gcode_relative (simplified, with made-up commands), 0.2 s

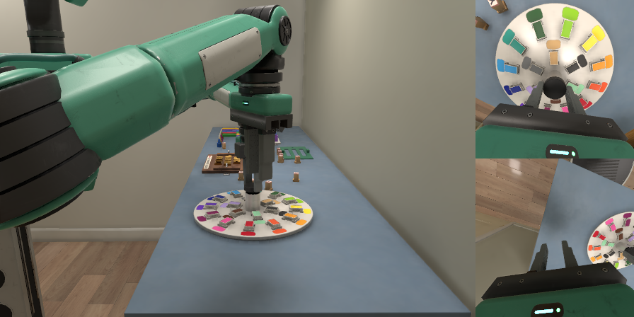R 389 -442 225, -1 0 -100, -14 99 0, 29. L 508 -126 84, 0 0 -100, 11 -99 0, 45. Base. Camera 172 -950 387, 33 91 -25, 94 -34 -1

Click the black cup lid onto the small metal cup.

T2 G91 G1 X-0.8 Y-0.9 Z-5.3 A0.0 B0.0 C0.0 S36.9
